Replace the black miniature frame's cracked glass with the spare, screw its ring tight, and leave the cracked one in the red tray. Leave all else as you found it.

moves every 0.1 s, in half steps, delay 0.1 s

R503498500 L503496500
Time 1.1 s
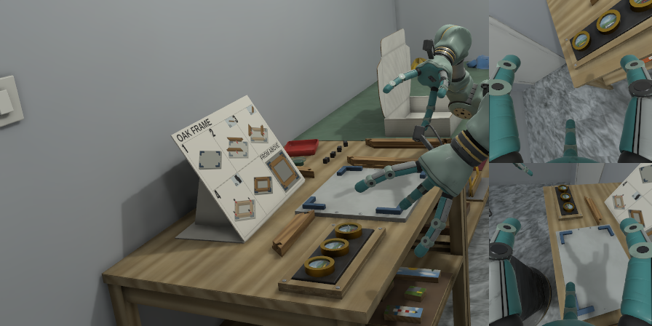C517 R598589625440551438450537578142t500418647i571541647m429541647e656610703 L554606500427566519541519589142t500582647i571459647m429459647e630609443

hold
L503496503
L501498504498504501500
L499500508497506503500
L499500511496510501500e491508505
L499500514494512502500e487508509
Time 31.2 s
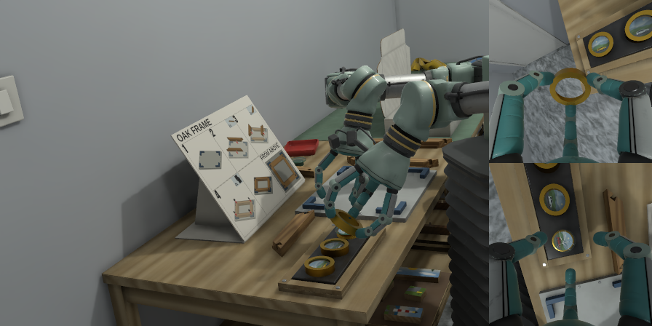C517 R539621562473595482460506592074t500455647i539522646m462522647e557577644 L533607500438578502531522592052t500534646i530483646m471484646e622550453

R500528487527490461500 L504510465454494524500e485538492
R499520496521494469500 L503512485465494520500e476530500
R500514500517494477500 L503510497475496514500e476522505
R501504502 L503504503487498509500e483514504
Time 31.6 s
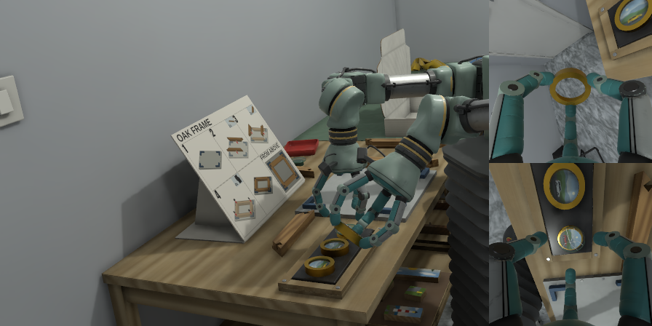C517 R539627560496600497456501590074t500455647i539522646m462522647e557575631 L533609492428567481524549584052t500534646i530483646m471484646e622556451

hold
R501496502500500500500 L503498503498500501500
hold
hold
hold
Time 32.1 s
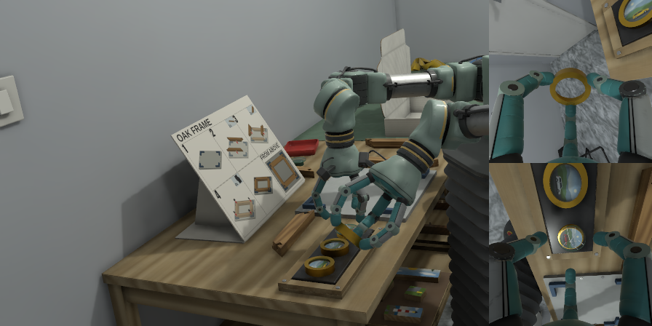C517 R539627560500600500455500589074t500455647i539522646m462522647e557574628 L533609492427564478522553582052t500534646i530483646m471484646e620557451

hold
R504496505 L504496505
L502494506
R502496506
hold
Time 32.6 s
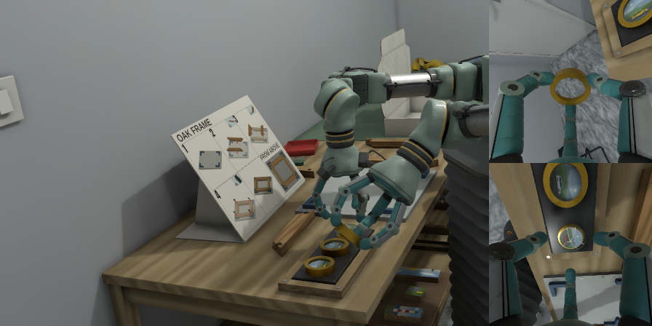C517 R540627560500600500455500589074t500455647i539522646m462522647e557574628 L533609493427564478522553582052t500534646i530483646m471484646e620557452

hold
hold
R500516500t500504500i496498500m504498500
R497532500t500505500m504497500
R497544500t500505500i496498500m505497500
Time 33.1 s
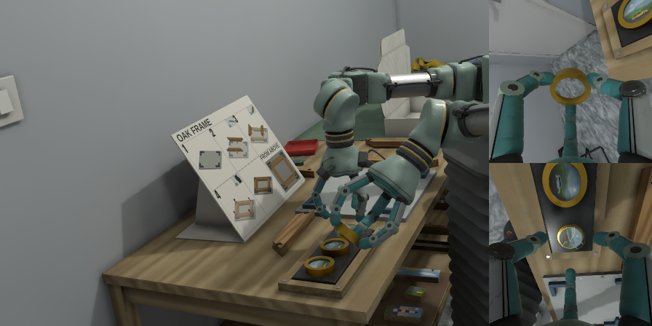C517 R539628560500600500455500589072t500456647i538522647m462522647e557575629 L533609493427564478522553582052t500534646i530483646m471484646e620557452

R498540501t500505500i496497500m505497500
R501530502t500505500i496497500m505497500
R503518503t500505500i496497500m505497500
Rt500505500i496498500m505497500
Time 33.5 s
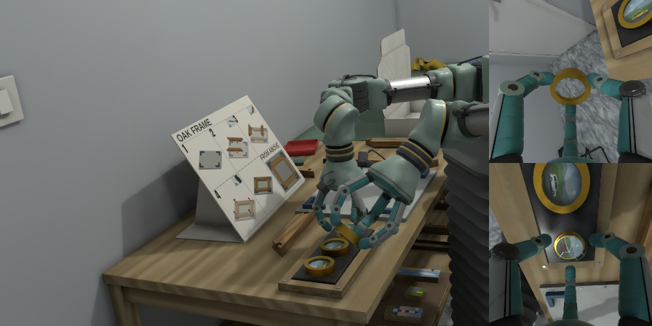C517 R539635560500600500455500589059t500462647i533519647m468518647e557579628 L533609493427564478522553582052t500534646i530483646m471484646e620557452

Rt500505500i496498500m505497500
Rt500505500i496498500m505497500
R501498502t500501500i496498500m501500500
Rt500502499i497499499m504498498
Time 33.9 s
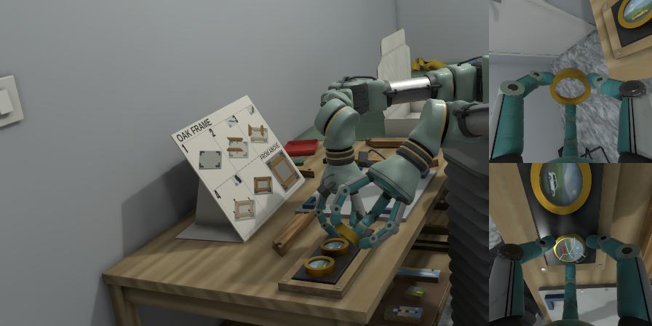C517 R539636560500600500455500589049t500467647i529516647m473516647e557580628 L533609493427564478522553582052t500534646i530483646m471484646e620557452

Rt500506498i493496498m508495497
R503492503t500509497i490494496m512493495
R503486503t500510497i489494496m512493496
R503472503
R501464502
